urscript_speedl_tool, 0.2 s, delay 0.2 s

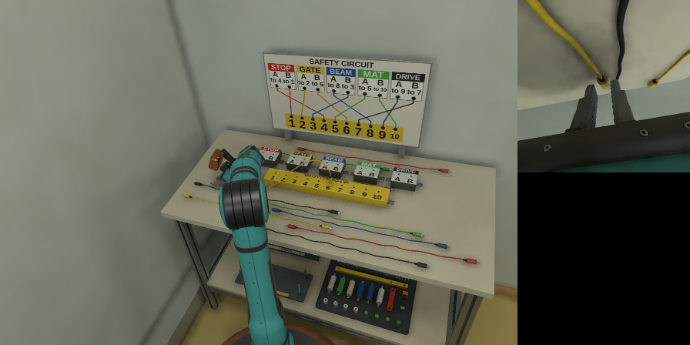R -326 1125 1259, -73 65 23, -31 0 -95, 20. Base. Camera 1150, -9 66 75, 99 14 0

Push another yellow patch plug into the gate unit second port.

speedl(in_tool([0.003, -0.014, 0.001, 0.00, 0.00, 0.00]), a=5)
rq_move(210)
set_base([0.000, 0.000, 0.00])
